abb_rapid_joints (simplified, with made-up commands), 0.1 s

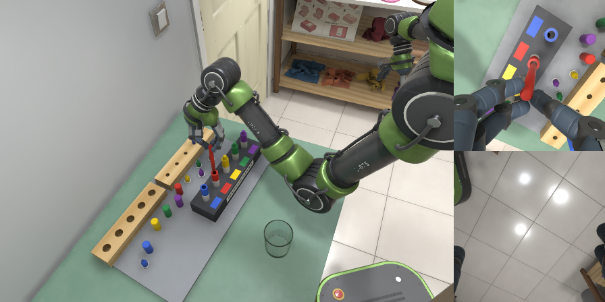R joints -3 55 20 2 -115 3, 660 -186 82, 0 0 -100, 100 0 0, 126, tips 0 -75 146, 12 74 147, -12 74 147. L joints 39 17 115 -20 -101 -158, 421 546 240, -6 -6 -100, 31 95 -8, 1, tips 0 9 145, 12 -13 147, -12 -6 146. Torso joints 675. Base. Camera -204 572 935, 64 -8 -76, -20 -98 -8
T_ROB_R: MoveAbsJ [-3.0,54.9,20.1,2.1,-115.0,3.2], v10, fine, tool0;
T_ROB_R: g_MoveTo 126.1;
T_ROB_R: Set_thumb [0.0,-74.8,145.6];
T_ROB_R: Set_index [11.5,73.6,146.7];
T_ROB_R: Set_middle [-11.5,73.6,146.7];
T_ROB_L: MoveAbsJ [39.4,17.1,114.8,-20.1,-100.9,-157.7], v10, fine, tool0;
T_ROB_L: g_MoveTo 1.2;
T_ROB_L: Set_thumb [0.0,8.8,145.5];
T_ROB_L: Set_index [11.5,-13.2,147.0];
T_ROB_L: Set_middle [-11.5,-5.9,145.9];
Set_torso [674.5];
Set_base [0.0,0.0,0.0];

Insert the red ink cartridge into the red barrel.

T_ROB_R: MoveAbsJ [-3.0,54.9,20.1,2.1,-114.9,3.2], v10, fine, tool0;
T_ROB_L: MoveAbsJ [40.2,18.0,112.5,-18.9,-101.9,-157.9], v100, fine, tool0;
T_ROB_L: g_MoveTo 0.0;
T_ROB_L: Set_thumb [0.0,4.8,143.7];
T_ROB_L: Set_index [11.5,-6.6,144.4];
T_ROB_L: Set_middle [-11.5,-5.6,145.7];
Set_base [0.0,-0.1,0.0];
